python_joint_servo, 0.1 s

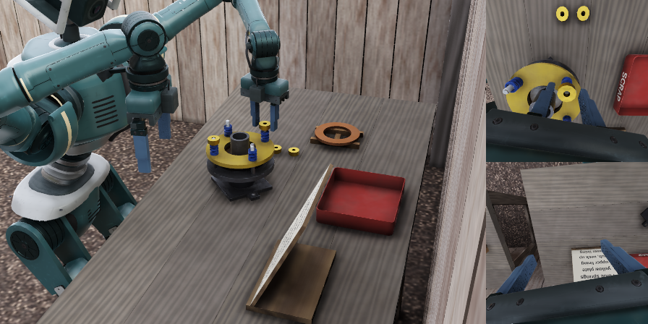R joints 152 55 -122 101 -54 105 -148, 376 -299 349, -1 -1 -100, -16 99 0, 110. L joints 127 43 -124 111 -68 75 134, 420 193 161, 0 0 -100, 97 -23 0, 41. Torso joints 383. Base. Camera 861 -1167 898, -30 81 -51, 94 33 -3
right.servo_j([2.646, 0.963, -2.135, 1.769, -0.950, 1.832, -2.585])
right.gripper.move(0.110)
left.servo_j([2.209, 0.750, -2.165, 1.945, -1.182, 1.304, 2.346])
left.gripper.move(0.041)
torso.move(0.383)
base.move(0.000, 0.000, 0.000)

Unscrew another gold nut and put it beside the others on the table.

left.servo_j([2.155, 0.774, -2.094, 1.945, -1.218, 1.349, 1.851])
